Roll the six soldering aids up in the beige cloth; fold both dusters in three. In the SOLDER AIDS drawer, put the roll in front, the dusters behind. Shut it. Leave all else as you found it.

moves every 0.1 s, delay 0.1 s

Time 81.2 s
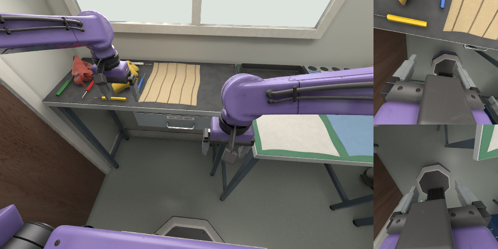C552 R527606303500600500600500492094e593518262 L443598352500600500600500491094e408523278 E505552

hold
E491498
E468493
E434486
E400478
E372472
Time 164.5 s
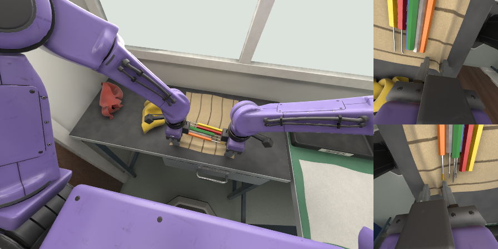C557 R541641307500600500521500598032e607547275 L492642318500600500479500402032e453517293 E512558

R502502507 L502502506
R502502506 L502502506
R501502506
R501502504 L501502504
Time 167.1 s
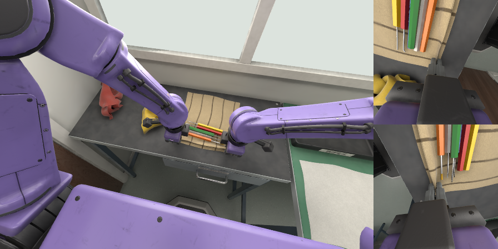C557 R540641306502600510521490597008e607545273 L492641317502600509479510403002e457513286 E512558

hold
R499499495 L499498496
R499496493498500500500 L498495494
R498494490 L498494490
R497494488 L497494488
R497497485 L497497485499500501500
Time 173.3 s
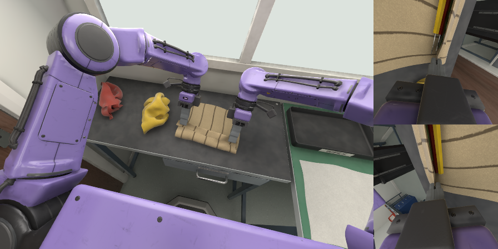C557 R543634313482582446525557578003e602556282 L497634331482582446474443422002e456543312 E512558

hold
R500500500500500500500
R500500500
L500500500499500500500
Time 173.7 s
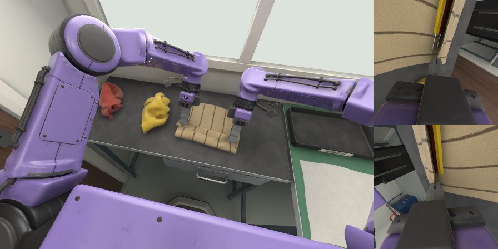C557 R543634313482582446526557578003e602556283 L497634331482582446474443422002e456543312 E512558

R501500502501500499500 L501501502500500500500
R502502505502500499500 L502502504501500500500
R503503507503500498500 L503503507503499500500
R503505508504500498500 L503504509504499499500
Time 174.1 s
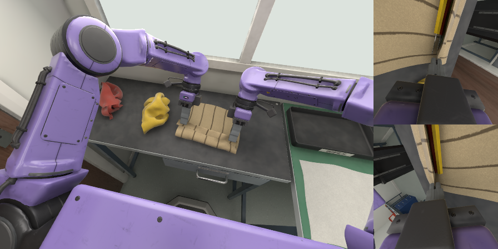C557 R544635314483583447526555579003e601556283 L498635333483583447474444421002e456544313 E512558

R503506508504500498500 L502506508504500499500
R503507507504500499500 L502507507504500499500
R502508506503500499500 L502508506503500499500
R502508505503500499500e501506501 L501508505503500499500
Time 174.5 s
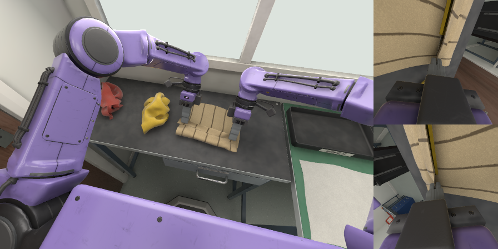C557 R544637316484585451527552581003e601556283 L498637335484585450474448419002e457544313 E512558

R501507504 L501507504
R500504502502500499500
R500502501
hold
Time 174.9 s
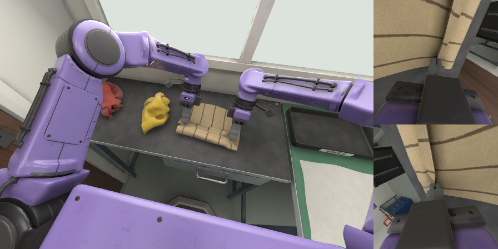C557 R545638317485587452527550582003e601557283 L499638336484586452473449418002e457545313 E512558

hold
hold
hold
hold
R500500500500500501510 L499499500501500500511
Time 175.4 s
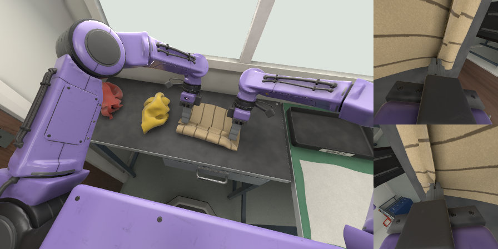C557 R545638317485587453527550582003e601557283 L499638336484586452473449418002e457545313 E512558

hold
hold
hold
hold
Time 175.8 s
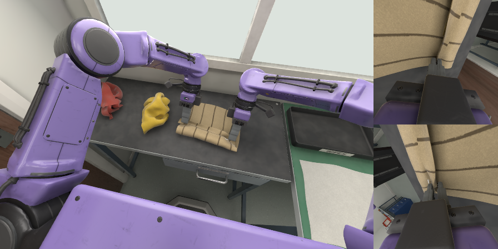C557 R545638317484587453527550582013e601558283 L498638336484587453473450418013e457544313 E512558

R500499500 L500499501501500499500
R501497504503500499500 L501497505503500498500
R502495508506500498500 L503495509506500497500
R503493512509500497500 L504493512509500497500
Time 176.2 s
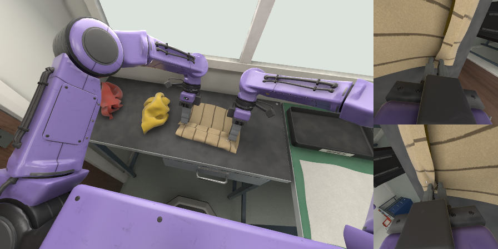C557 R545638318485587454527549583013e602557283 L498638337485588454473452417013e456543313 E512558

R504492513510500497500 L505492513510500497500
R504491514511500496500 L504490514511500497500
R504488513511500496500 L504489512511500496500
R503483510513500496500 L503483510513500496500
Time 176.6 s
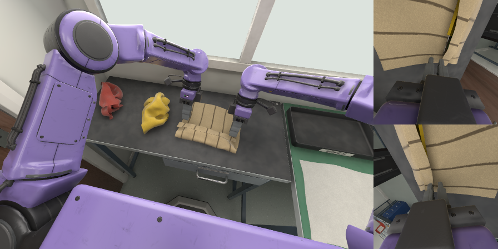C557 R546635322488592464529539588013e602553281 L500635341488592464472462412013e455539311 E512558

R502478506514499496504 L502478506514500495504
R504475501515500497500e515482481 L503474501515500495500e484469482
R507476497516500500513 L504475496514500495513e485469481
R514482490515500506500 L508481490512500496500
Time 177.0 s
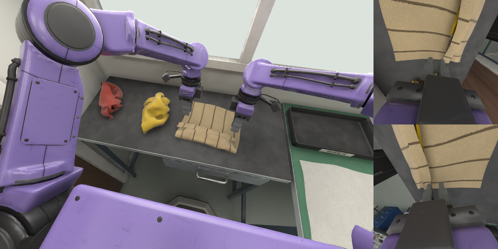C557 R547629324491597478530524593029e606548276 L501629343493597478470477407030e451530306 E512558

R519489484515499513513 L511487485510500497513
R524495479514498518500 L513493480508500497500
R526497476513497520514 L515495478507500497513
R527498476513498521500 L514496477507501497500
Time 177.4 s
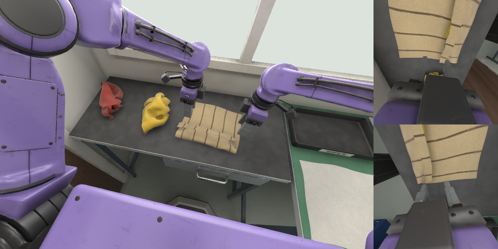C557 R553626319478597494527512596056e622552260 L504625338496599489469489405056e451523300 E512558

R526498475513498521513 L514496477507500498514
R527498476513498521500 L514496477507500498500
R526498476512498519500 L514496478506500498500
R519498483509498514500 L510497484
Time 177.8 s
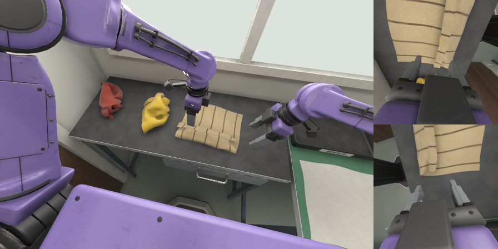C557 R563625311454588508522503598070e633564237 L509623330499600498469498405070e453518294 E512558

hold
L501500497501500499500
hold
hold
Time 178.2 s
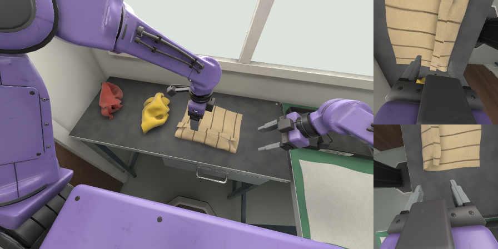C557 R565624309448585511521500598070e635568230 L511623328500600500469500405070e454517292 E512558

hold
R501500499
hold
L501501500500500500508
